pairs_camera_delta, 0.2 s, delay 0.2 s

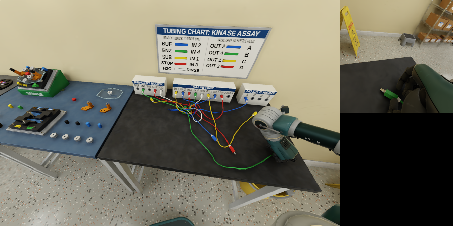R 475 182 558, 23 57 79, 60 56 -58, 10, tips 18 29 107, 18 65 108, 6 43 73, -10 41 63, -21 39 58. Base. Head -12 46. Camera 537, 0 -69 -72

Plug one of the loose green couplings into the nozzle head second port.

position x=-2 y=-28 z=-28 grip=+1 thumb thumb_x=+0 thumb_y=+0 thumb_z=+0 index index_x=+0 index_y=+0 index_z=-1 middle middle_x=+0 middle_y=+0 middle_z=+1 ring ring_x=+0 ring_y=-1 ring_z=+2 little little_x=+0 little_y=+0 little_z=+2
